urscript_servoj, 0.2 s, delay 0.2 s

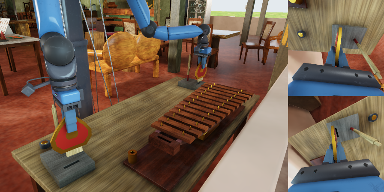R joints 26 9 94 0 -103 -102, 450 -397 174, 0 0 -100, -97 23 0, 12. L joints 43 18 77 -5 -89 40, 428 566 155, 2 14 -99, -99 13 0, 12. Torso joints 811. Base. Camera 953 -673 503, -58 71 -40, 78 63 1
servoj([0.4523, 0.1599, 1.6330, -0.0042, -1.7913, -1.7885]) # right
rq_move(223) # right
servoj([0.7452, 0.3226, 1.3421, -0.0952, -1.5542, 0.6940]) # left
rq_move(223) # left
set_torso([0.811])
set_base([0.000, 0.000, 0.0000])

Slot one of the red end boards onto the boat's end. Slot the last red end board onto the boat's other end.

servoj([0.3382, 0.2368, 1.6609, -0.0022, -1.8934, -1.3708]) # right
rq_move(254) # right
servoj([0.6522, 0.3632, 1.3499, -0.0634, -1.5903, 0.4907]) # left
rq_move(254) # left
set_base([0.000, 0.000, -0.0001])
